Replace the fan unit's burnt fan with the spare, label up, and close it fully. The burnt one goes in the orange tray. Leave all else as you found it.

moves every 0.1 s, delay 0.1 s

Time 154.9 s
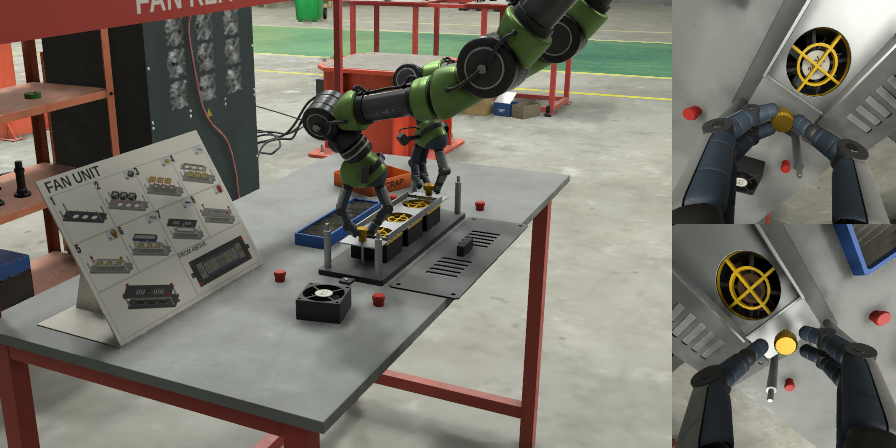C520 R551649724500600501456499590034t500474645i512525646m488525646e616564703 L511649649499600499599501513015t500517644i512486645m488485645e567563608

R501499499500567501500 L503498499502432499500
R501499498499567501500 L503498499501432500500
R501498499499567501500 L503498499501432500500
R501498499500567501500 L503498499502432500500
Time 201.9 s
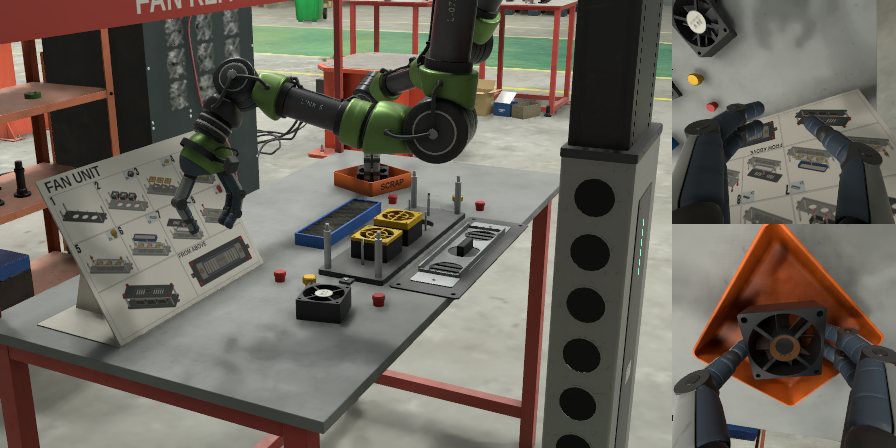C520 R521661797499600500492500400074t500455645i512546647m488546647e567568716 L446626595500600500421500439044t500531645i512470646m488470646e541583579

hold
hold
hold
Rt500509500i500493500m500493500 L501499499t500509500i500491500m500491500
Rt500499500i500500501m500500501 Lt500517500i500482500m500483500
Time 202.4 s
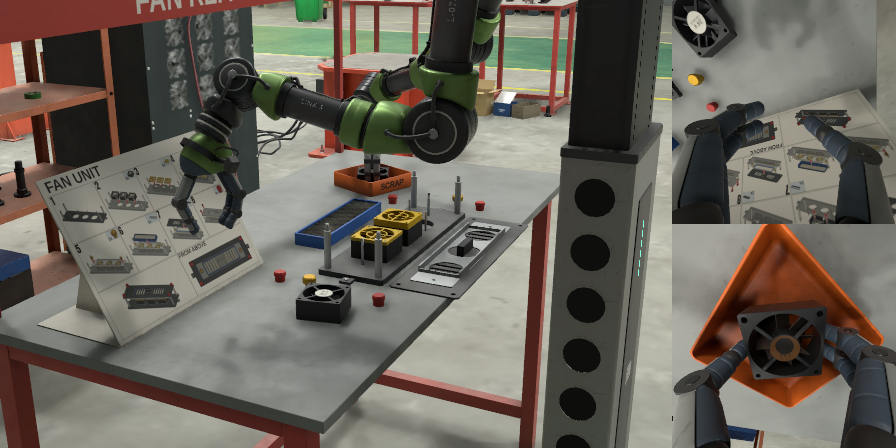C520 R521661797500600500493500400075t500455645i512546647m488546647e567568716 L446626595500600500421500439044t500531645i512470646m488470646e541583579

Rt500498500i500501500m500501500 Lt500524500i500475500m500476500
R501496499t500497500i500503500m500502500 Lt500520500i500479500m500480500
R501484499t500497500i500503500m500503500 L506503499500503500500
R501469499t500491500i500508500m500508500 L512507500500506500500i500495500
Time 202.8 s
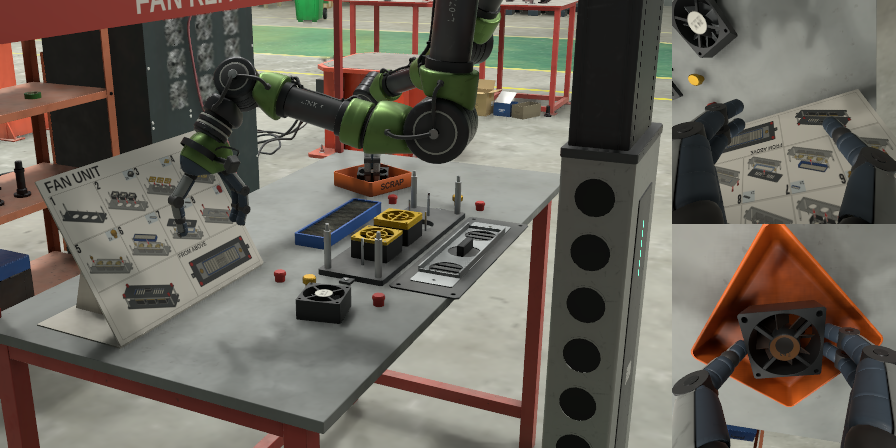C520 R521661797500600500493500400080t500452645i512549647m488549647e567568716 L446626595500600500420500439092t500555646i512446647m488446647e541583579

R501454499t500490500m500509500 L520511500500511500500
R501443499m500506500 L526514500500514500500
R501437498 L533518501500518500500
R502436495t500499500 L540522502500522500500
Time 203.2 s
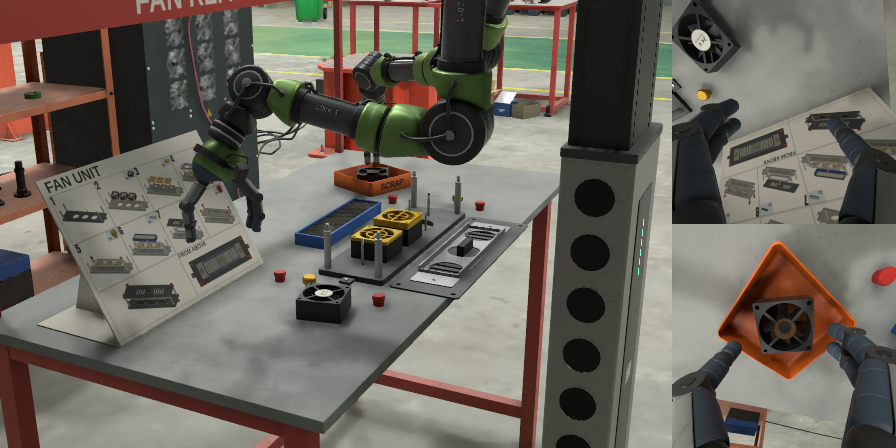C520 R521646797499600500493500400097t500442646i512556647m488557647e570571712 L452630595500600500414500450097t500558645i512443647m488444647e547583577

R505441482 L544525502500524500500
R510450465 L546526503501526500500
R516466445 L547526503501526500500
R520482431500499499500 L547526502501526500500
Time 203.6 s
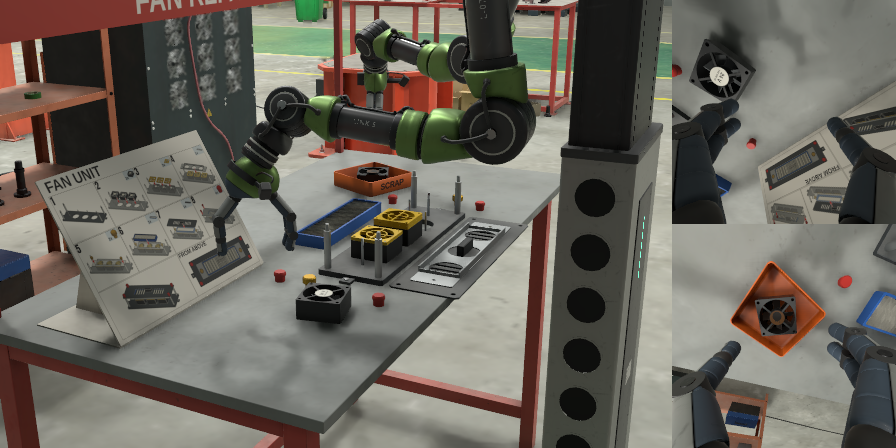C520 R523627791499600500493500400097t500442646i512556647m488557647e574575706 L466638597500600499403500475098t500558645i512443647m488444647e562582571

R523494423 L546525502501525500500
R524499420499498499500 L543524502501524500500
R524500421 L539522502501521501500
R523501424 L534519502501519500500
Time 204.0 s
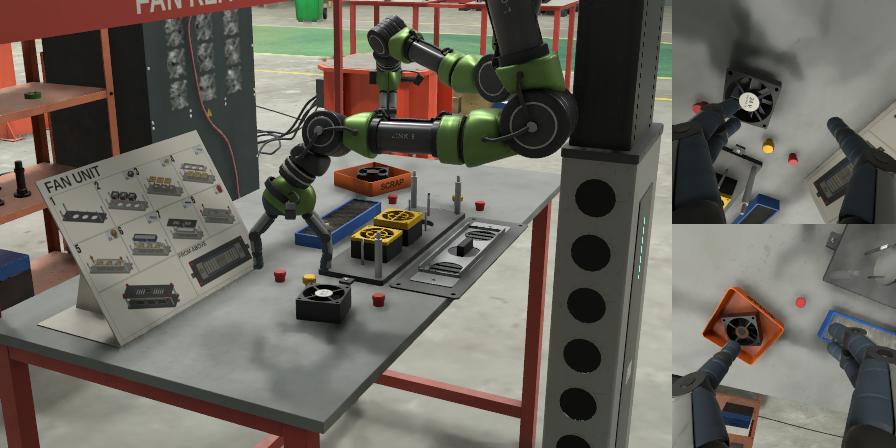C520 R530624766500600501494501400097t500442646i512556647m488557647e586582688 L481647598500600500400500504098t500558645i512443647m488443647e576578565

R520501433499499500500 L527515501500515500500
R517501444 L521511501500511500500
R512504461 L516509501500508500500
R507507476 L513507501501506500500
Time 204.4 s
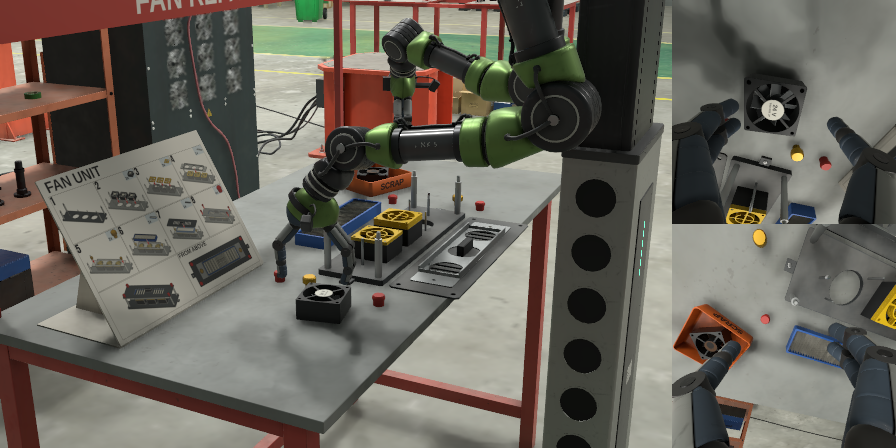C520 R537624745500600500495500400097t500442646i512556647m488557647e600583673 L490652598500600499402500521098t500558645i512443647m488443647e582574560

R504507488 L508505501501505500500
R502505495 L505503500
hold
hold
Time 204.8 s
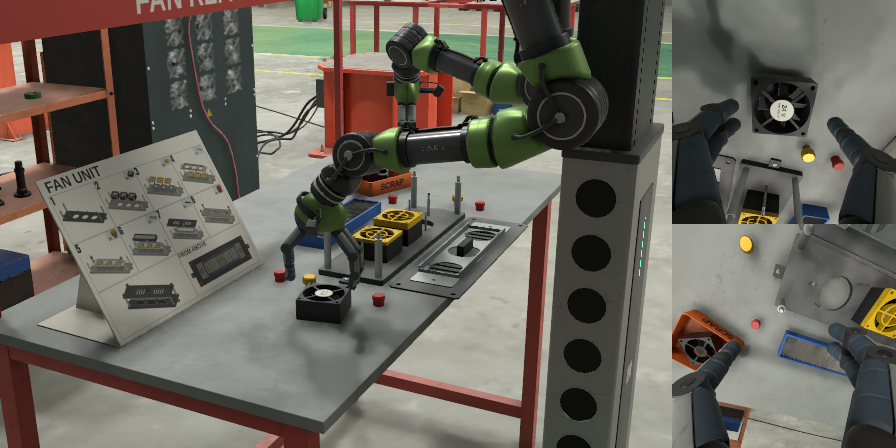C520 R538626740500600500495500400097t500442646i512556647m488557647e604583669 L493653599500600500403500526098t500558645i512443647m488443647e585573559

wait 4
R500500500
L500500499
hold
R501500500
hold
R501500500
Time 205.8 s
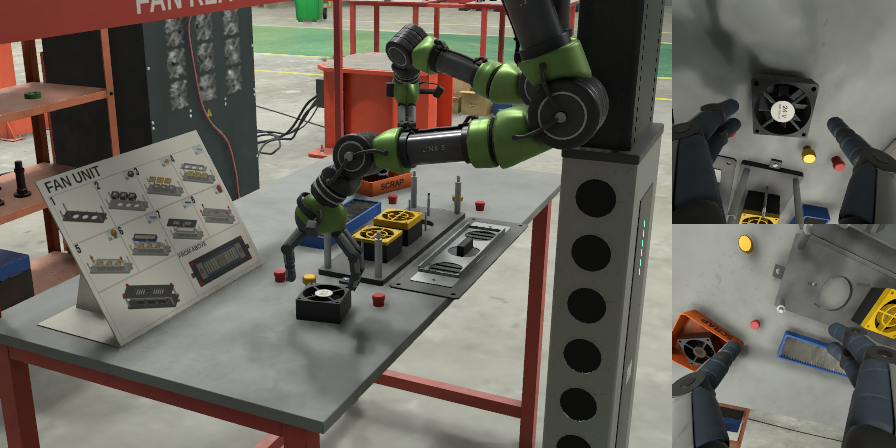C520 R538626740500600500495500400097t500442646i512556647m488557647e604583669 L493654598500600500403500526098t500558645i512443647m488443647e585573559

hold
L501502500
L502508501
L502514502499501500500
L502520501
L501520500
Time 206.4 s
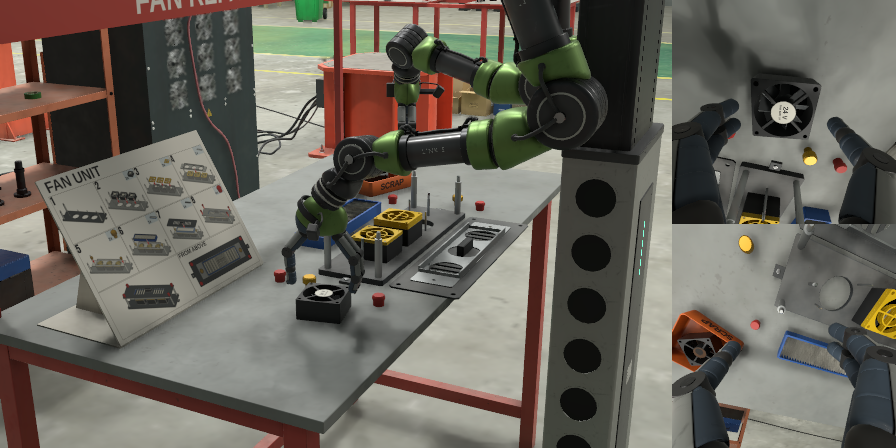C520 R538627740500600500495500400097t500442646i512556647m488557647e604583669 L493656599500600500403500526098t500558645i512443647m488443647e584573559

L501517500
L500511500
hold
hold
